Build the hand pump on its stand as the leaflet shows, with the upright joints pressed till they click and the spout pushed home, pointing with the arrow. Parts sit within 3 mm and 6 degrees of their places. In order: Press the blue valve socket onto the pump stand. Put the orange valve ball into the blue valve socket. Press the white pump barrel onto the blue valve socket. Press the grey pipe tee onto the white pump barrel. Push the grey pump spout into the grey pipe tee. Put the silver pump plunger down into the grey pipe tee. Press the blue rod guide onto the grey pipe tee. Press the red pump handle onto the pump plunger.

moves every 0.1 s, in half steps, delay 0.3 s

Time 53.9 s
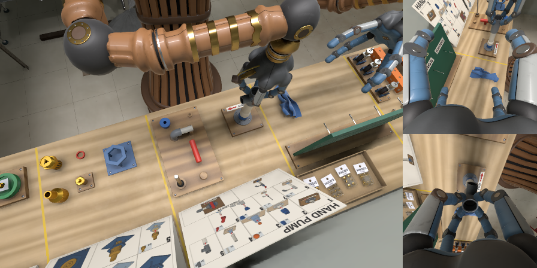C571 R548649337499600500528500596032t500474678i526500678m500526678r475500678e445590328 L620634353438559448422447534195t500610679i610500679m500390679r390500679e612655454

Rt500499500i501500500m500501500r499500500
R497512503t500498500i501500500m500501500r499500500
Ri501500499m500502499r499500499
Rt500496499i504500499m500504499r496500499
Rt500490500i510499500m500511500r489500500
Ri512499500m500509501
Rt500494501i507500500m500506501r493500501
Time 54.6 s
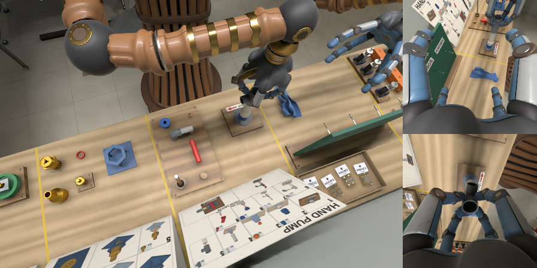C571 R548650337499600500528501596037t500472678i529500679m500529678r472500679e445591328 L620634353438559448422447534195t500610679i610500679m500390679r390500679e612655454

Ri502500500
R498498501
R498496501
R497484503
R496470501
R489462499
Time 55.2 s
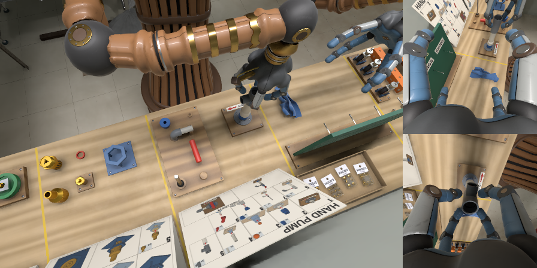C571 R548650337499600500528501596057t500462679i539500679m500538679r462500679e445591328 L620634353438559448422447534195t500610679i610500679m500390679r390500679e612655454

R479460497500502500500
R457468489
R432484481500504500500e442496486
R412502474e420506485
R403514471503504500500e408488485
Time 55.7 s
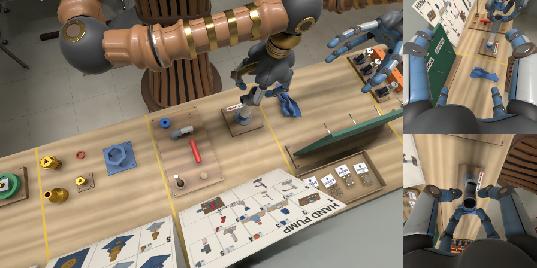C571 R546643337500600499529501596057t500462679i539500679m500538679r462500679e444588327 L620634353438559448422447534195t500610679i610500679m500390679r390500679e612655454

R402526472503506500500e406486489
R405536472501506502500e408502495
R407544475501506502500
R409546474501506502500
R412552474500506500500
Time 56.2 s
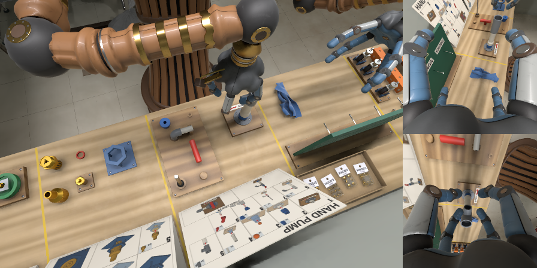C571 R524644329500600500533500595057t500462679i539500679m500538679r462500679e420586323 L620634352438559448422447534195t500610679i610500679m500390679r390500679e612655454

R414556475500506500500e422530515
R417562478e427528518
R420564478498504501500e430530522
R425568478498506501500
R429570480500506500500
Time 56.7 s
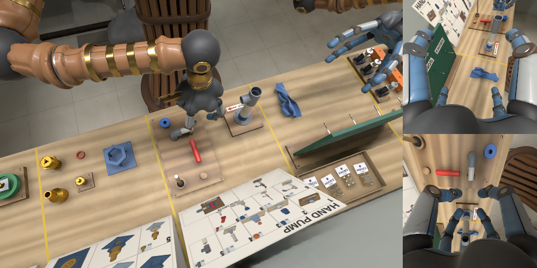C571 R500659322500600500538499593057t500462679i539500679m500538679r462500679e395594326 L620634352438559448422447534195t500610679i610500679m500390679r390500679e612656454

R439568483500506500500
R450562487
R468548493500502500500
R480534498
R489516499
